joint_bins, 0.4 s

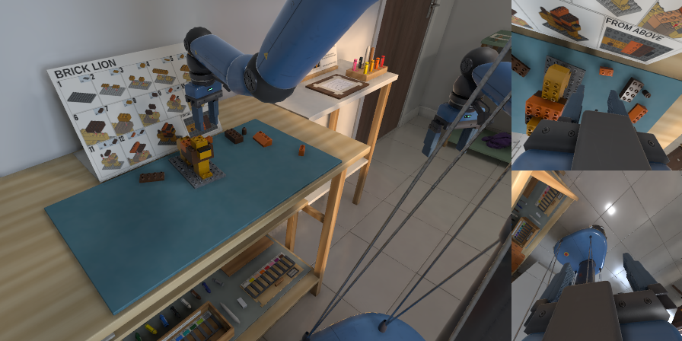R joints 12 -30 132 0 -102 0, 246 -252 92, 0 0 -100, -21 -98 0, 94. L joints 8 32 62 0 -95 17, 618 289 97, -1 0 -100, 42 -91 0, 45. Torso joints 806. Camera -216 516 539, 74 -34 -58, -41 -91 2

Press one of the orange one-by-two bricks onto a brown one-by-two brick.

128 128 128 128 128 128 255 124 147 71 128 166 138 123 128
